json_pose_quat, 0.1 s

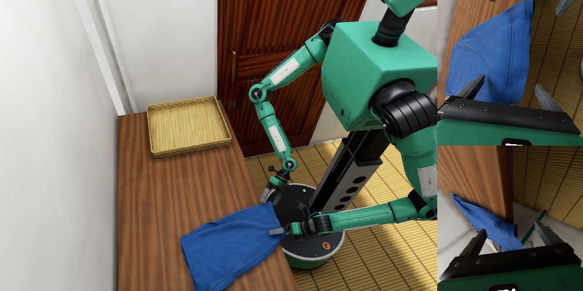R 360 140 817, 52 53 -67, -70 -19 -69, 105. L 349 291 792, 72 -20 -67, -70 -19 -69, 110. Base. Camera 693 741 1944, -9 -66 -75, -99 12 1
{"right": {"position": [0.360, 0.140, 0.817], "rotation": [0.400, -0.767, 0.495, -0.079], "gripper": 0.105}, "left": {"position": [0.349, 0.291, 0.792], "rotation": [0.182, -0.678, 0.611, -0.366], "gripper": 0.110}, "base": [0.000, 0.000, 0.000]}

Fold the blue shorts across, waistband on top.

{"left": {"position": [0.366, 0.292, 0.790], "rotation": [0.182, -0.678, 0.611, -0.365]}}
